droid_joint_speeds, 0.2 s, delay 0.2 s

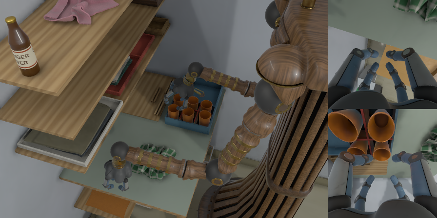R joints -6 -14 7 118 0 -81 -42, 533 -261 182, 39 -2 -92, 69 66 28, 82, tips 0 -51 179, 51 0 179, 0 51 178, -51 -1 178. L joints 30 13 -26 89 7 -90 54, 674 317 152, 18 -1 -98, -54 -84 -9, 37, tips 0 28 179, 28 0 179, 0 -28 179, -29 0 179. Torso joints 629. Base. Camera 206 1070 1594, 19 -65 -74, -96 -27 -2

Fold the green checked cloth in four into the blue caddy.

[-0.04, 0.09, -0.06, -0.07, -0.05, -0.09, 0.09, 0.60, 0.000, 0.022, 0.000, -0.026, 0.000, 0.000, 0.001, -0.024, 0.000, 0.027, -0.001, 0.000, 0.00, -0.01, -0.07, 0.02, 0.02, 0.00, -0.39, 0.79, 0.000, 0.010, 0.000, 0.008, 0.000, -0.002, 0.000, -0.008, -0.002, -0.008, 0.000, -0.002, 0.000, 0.000, 0.000, 0.00]
